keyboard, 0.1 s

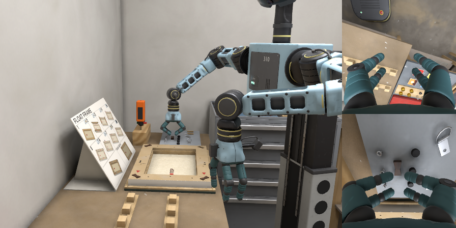R 15 482 1596, -1 99 -10, 100 0 -3, 18, tips 19 -17 109, 19 17 109, -19 17 109, -19 -17 109. L 147 367 754, 0 100 0, 24 0 -97, 59, tips 18 38 131, 19 -38 131, -19 -38 131, -19 38 131. Base. Camera 503, 0 22 98, 100 -1 0

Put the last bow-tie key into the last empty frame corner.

R> a1 f4
